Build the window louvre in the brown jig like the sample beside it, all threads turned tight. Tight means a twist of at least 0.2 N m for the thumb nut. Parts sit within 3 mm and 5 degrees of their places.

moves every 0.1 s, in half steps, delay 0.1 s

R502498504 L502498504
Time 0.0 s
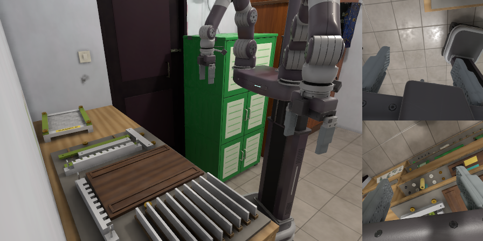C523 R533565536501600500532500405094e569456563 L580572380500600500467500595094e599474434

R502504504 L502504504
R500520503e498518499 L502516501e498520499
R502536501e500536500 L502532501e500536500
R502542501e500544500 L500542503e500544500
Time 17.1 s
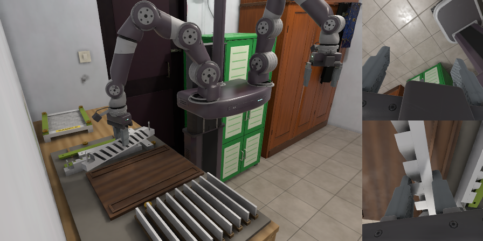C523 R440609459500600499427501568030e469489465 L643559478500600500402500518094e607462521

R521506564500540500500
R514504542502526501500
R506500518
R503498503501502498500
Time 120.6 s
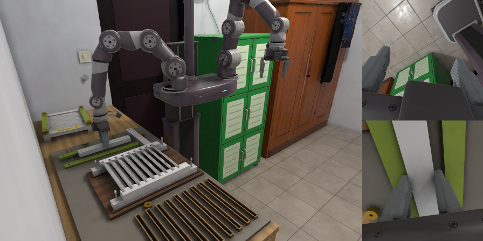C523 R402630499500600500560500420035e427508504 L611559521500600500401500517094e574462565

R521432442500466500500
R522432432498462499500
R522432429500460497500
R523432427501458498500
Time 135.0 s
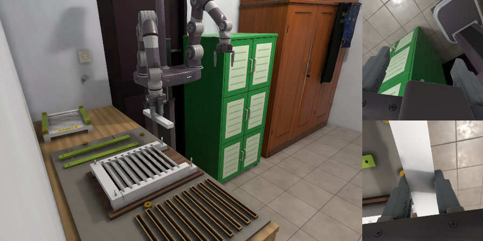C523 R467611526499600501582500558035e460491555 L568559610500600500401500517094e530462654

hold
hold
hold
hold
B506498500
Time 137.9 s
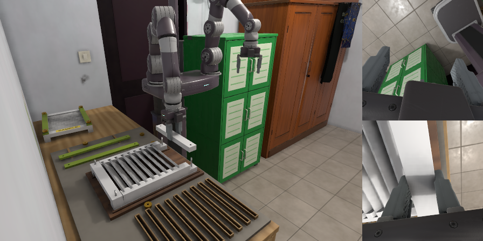C523 R490611470500600501582500558035e483492498 L590559554500600500401500517094e553462597

R504538495
R501532498498500499500
R499522504
R497512503
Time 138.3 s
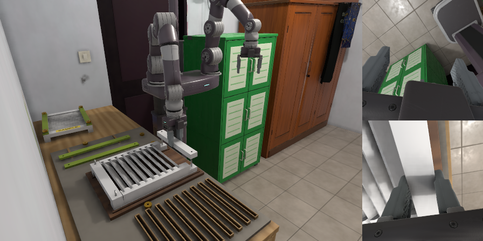C523 R491619469500600501582500558035e484497494 L591559553500600500401500517094e553462597

hold
hold
R502498501
hold
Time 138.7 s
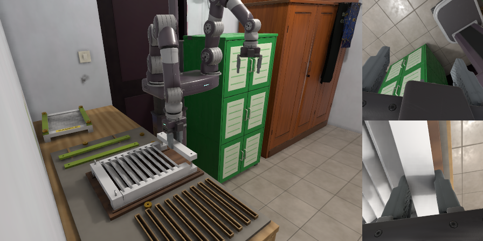C523 R491621469500600501582500558035e484499493 L590559554500600500401500517094e553462597

hold
R499504504
R499510504502500501500
R500508503
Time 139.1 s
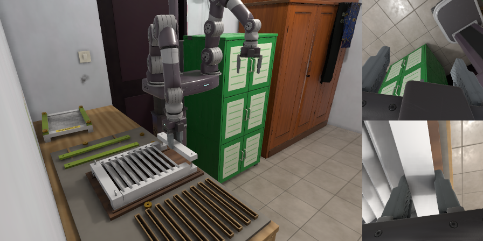C523 R491622469500600501582500558035e485500492 L590559554500600500401500517094e553462597

R503502503
hold
R502502501
R500502500
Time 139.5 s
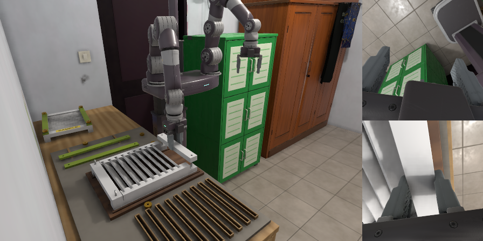C523 R491622469499600501582500558035e485500492 L590559554500600500401500517094e553462597

hold
R497502500
hold
R497502503
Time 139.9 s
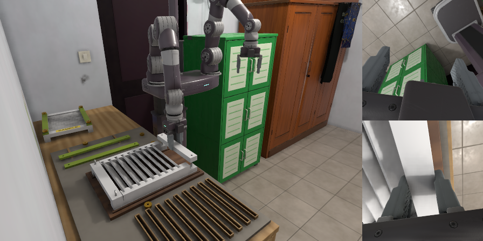C523 R491622469499600501582500558035e485500492 L590559554500600500401500517094e553462597

R498500506
hold
R500498506
R503498505
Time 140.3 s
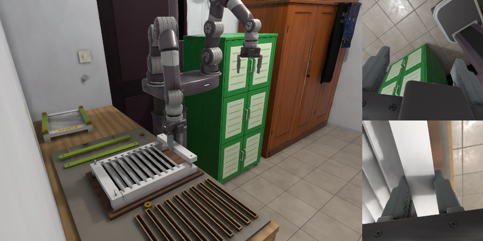C523 R491623469499600502582500558035e485500492 L590559554500600500401500517094e553462597

hold
R502502504
R500506503
R502506501
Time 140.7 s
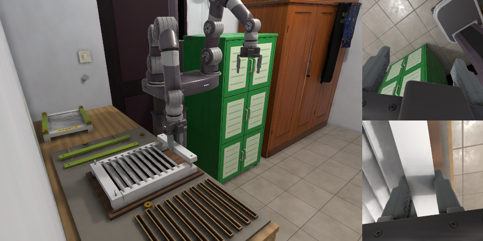C523 R491624469499600501582500558035e485501492 L590559554500600500401500517094e553462597

R502504501
hold
hold
hold
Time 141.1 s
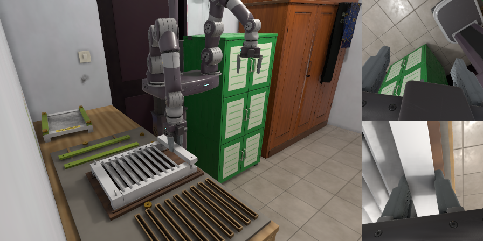C523 R491625469499600502582500558035e485502491 L590559554500600500401500517094e553462597

R500512503
R500524503
R500526503
R500520503
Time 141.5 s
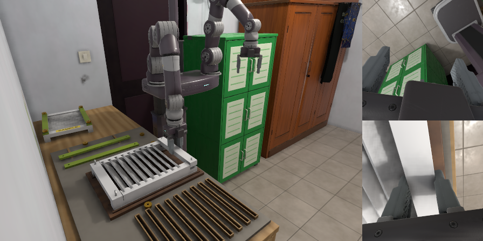C523 R491628469499600502582500558035e486504490 L590559554500600500401500517094e553462597

R500510503
hold
hold
hold
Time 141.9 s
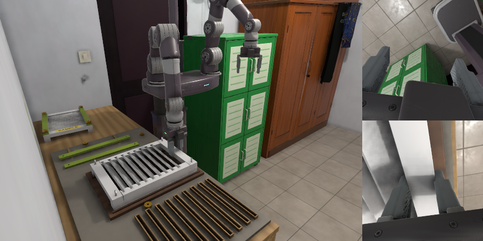C523 R491630469499600502582500558035e486507489 L590559554500600500401500517094e553462597

R500500503500500500511
hold
hold
hold
R499496502
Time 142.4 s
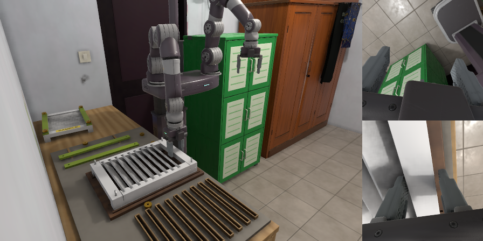C523 R491631469499600502582500558046e486507489 L590559554500600500401500517094e553462597

R499486502
R499474502
R499462502
R493458505500504500500
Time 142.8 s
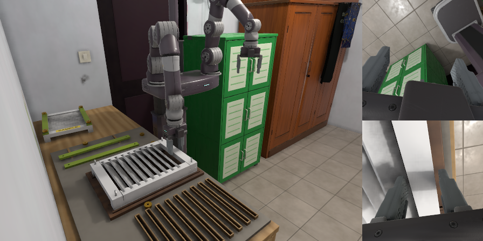C523 R491626469499600502582500558046e485503491 L590559554500600500401500517094e553462597

R461468508500518500500
R423480512500532500500
R403484517500540500500
R396484519500544500504
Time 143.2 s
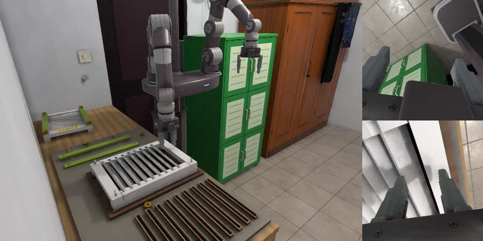C523 R477620471500600501592499540046e475497493 L590559554500600500401500517094e553462597

R397484521500544500500
R398484526502544501500
R399484531500544503500
R400484535500544503500
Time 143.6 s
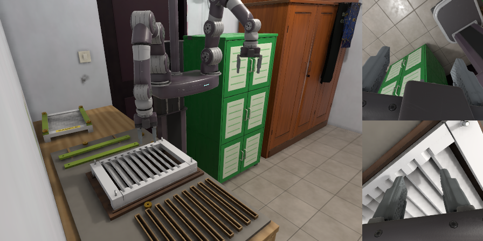C523 R458617475501600501599499511050e463494496 L590559554500600500401500517094e553462597

R402484539500542503500
R402484542500542503500
R403484545502542501500
R404484546502542501500
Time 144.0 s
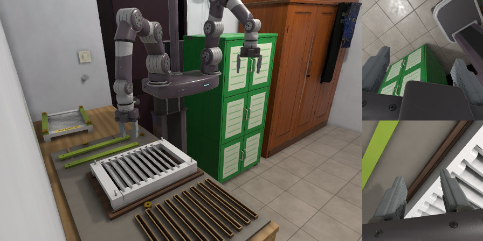C523 R434614485501600501597499475050e445491505 L590559554500600500401500517094e553462597

R405484545500544503500
R405484545500544503500
R404484544502544501500
R404484544502544501500
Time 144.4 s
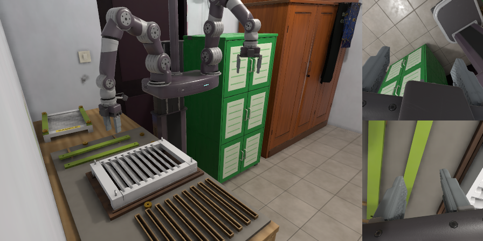C523 R413610494502600500583499445050e433490514 L590559554500600500401500517094e553462597

R404484544500544503500
R408484542500542503500
R426486536502536501500
R448490526502526501500
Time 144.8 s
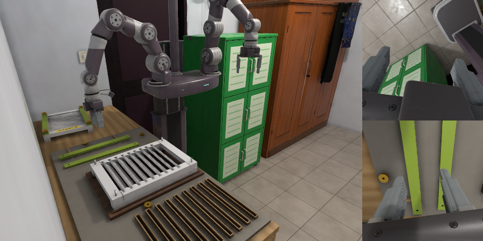C523 R396607502502600500565499424050e426490520 L590559554500600500401500517094e553462597

R473494513502514501500
hold
R500498500
hold
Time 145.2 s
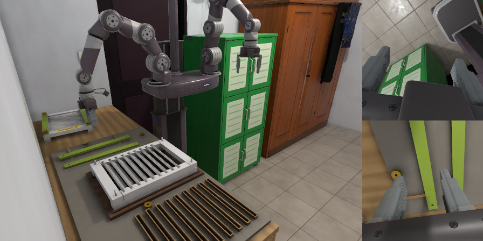C523 R390607504501600500558499418050e422491523 L590559554500600500401500517094e553462597

hold
hold
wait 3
R503526500
R503556500
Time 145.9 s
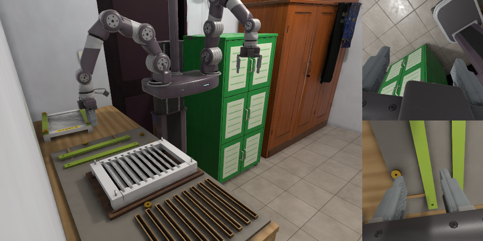C523 R390607504501600500558500419050e421493522 L590559554500600500401500517094e553462597

R503582500
R503598500499500502500
R503598500
R502586501
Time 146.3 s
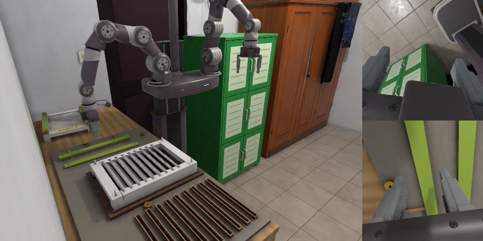C523 R390624503501600500558500419050e416504518 L590559554500600500401500517094e553462597

R502562501
R503536503
R503514503
R502502501
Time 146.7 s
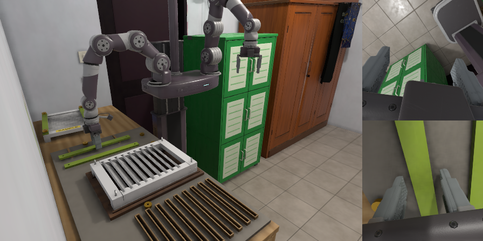C523 R390638503501600500558500419050e411516516 L590559554500600500401500517094e553462597

hold
hold
R502498501500500500460
R502498501500500500460
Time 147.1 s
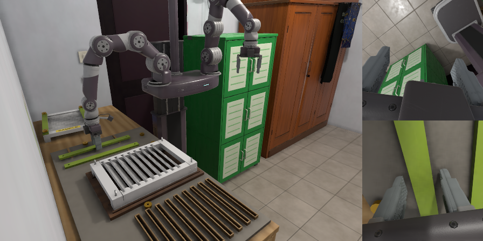C523 R390639504501600500558500419035e411516516 L590559554500600500401500517094e553462597

R502498501500500500465
hold
R503484500
R503458500
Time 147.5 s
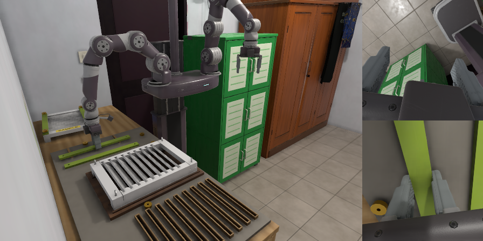C523 R390638503501600500558500418029e411515516 L590559554500600500401500517094e553462597

R516446490
R545454473
R565464459
R573466452
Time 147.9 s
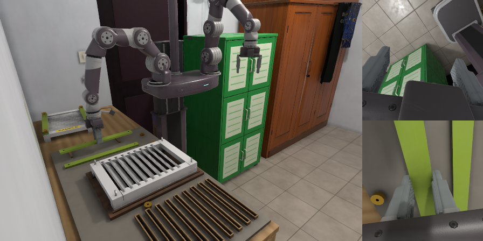C523 R399628498500600500558500418029e419506513 L590559554500600500401500517094e553462597

R577464451
R576464452
R576466452
R576466452
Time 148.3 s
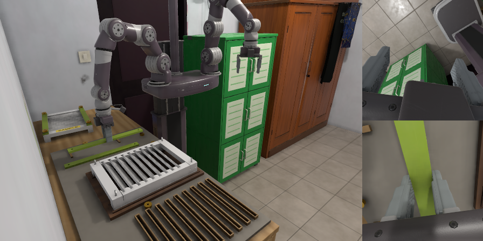C523 R415621487500600501558501418029e432498506 L590559554500600500401500517094e553462597

R576464452
R577462451
R577464451
R573466452
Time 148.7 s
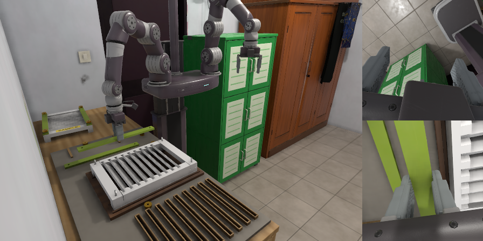C523 R429614478500600501558501418029e442494503 L590559554500600500401500517094e553462597

R565470459
R552476468
R531484479
R512492492
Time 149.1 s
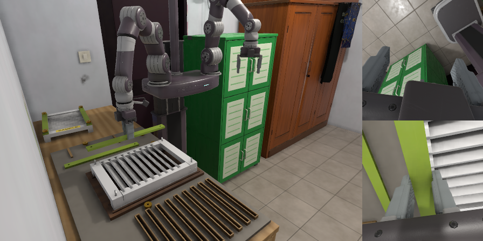C523 R442608469500600501558501419029e453490500 L590559554500600500401500517094e553462597

hold
hold
hold
hold
R500520503
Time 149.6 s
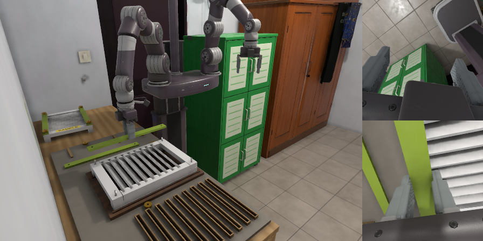C523 R443608469501600501558500419029e453490500 L590559554500600500401500517094e553462597

R499544502
R499552502
R500550503
R500534503
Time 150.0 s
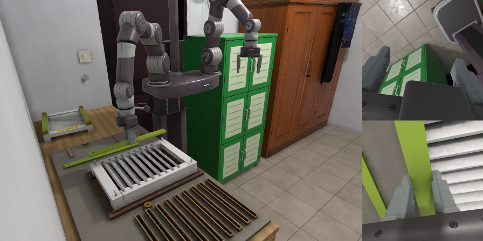C523 R442617469501600501558500418029e451498495 L590559554500600500401500517094e553462597

R500518503
R500506503
hold
hold
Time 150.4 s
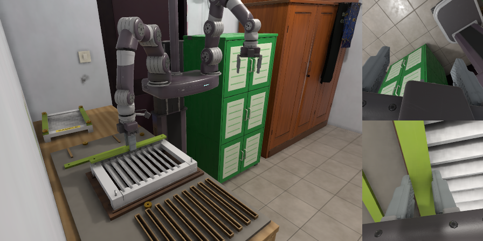C523 R442622469501600501558500418029e450500494 L590559554500600500401500517094e553462597

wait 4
R500496503
hold
hold
hold
R502506501
R502512501
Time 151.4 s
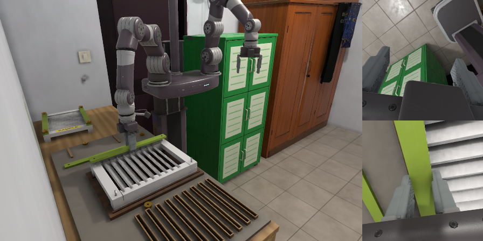C523 R442621469501600501558500419029e450500494 L590559554500600500401500517094e553462597

R502508501
R503500500
R500498500
hold
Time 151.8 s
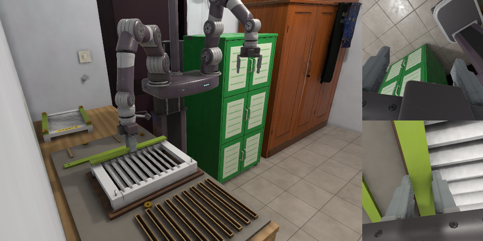C523 R442624469501600501558500418029e450501493 L590559554500600500401500517094e553462597

R497498503
hold
R499498504
R500498506
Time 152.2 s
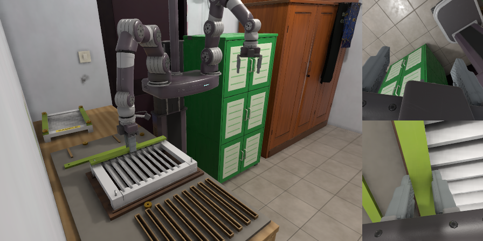C523 R442624469501600501558500419029e450502493 L590559554500600500401500517094e553462597

R503498505
hold
R503498503
R504498501
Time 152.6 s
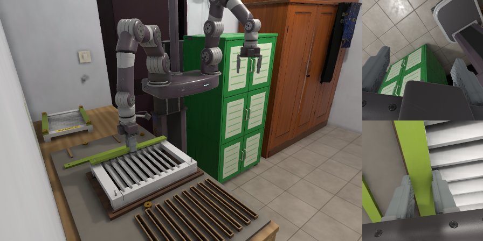C523 R442624469501600501558500418029e450501493 L590559554500600500401500517094e553462597

R503498500
hold
R500502500
R497506503
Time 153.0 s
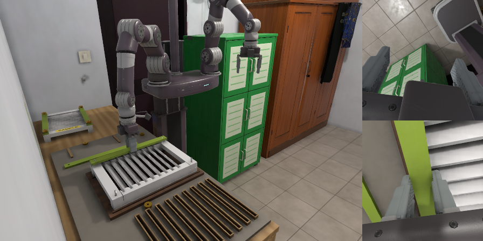C523 R443624469501600501558500418029e450502492 L590559554500600500401500517094e553462597

R499508504
R500506503
R502502501
hold
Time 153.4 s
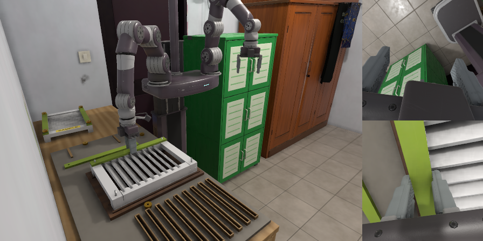C523 R442626469501600501558500418029e450503492 L590559554500600500401500517094e553462597

R500500503
hold
R500500503500500500511
hold
R500496503
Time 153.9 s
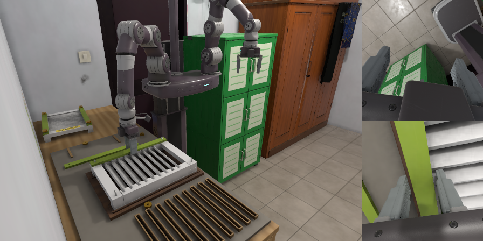C523 R442626469501600501558500418040e450503492 L590559554500600500401500517094e553462597

R500474503
R496456505
R470458516
R441470531
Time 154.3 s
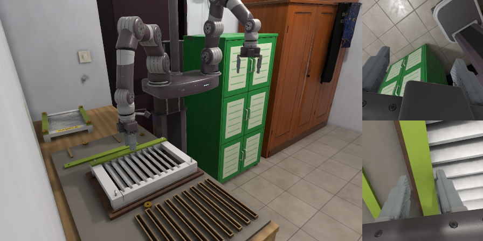C523 R440619471500600500558500418040e449498496 L590559554500600500401500517094e553462597

R425476538500502500500
R421476540502502501510
R421476540502502501500
R421476540
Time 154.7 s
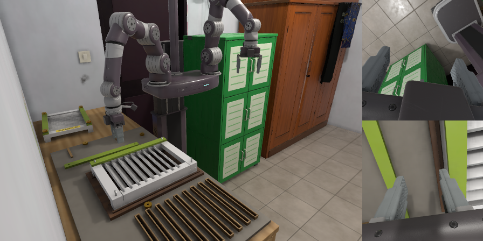C523 R425615478501600500557500418050e442495501 L590559554500600500401500517094e553462597

R421474540
R425476538502502501500
R441482531
R458486521
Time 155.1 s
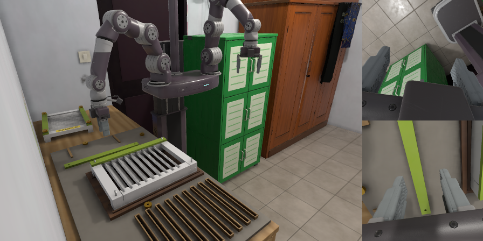C523 R407609486501600500556499417050e431492511 L590559554500600500401500517094e553462597

R477492512
hold
hold
hold
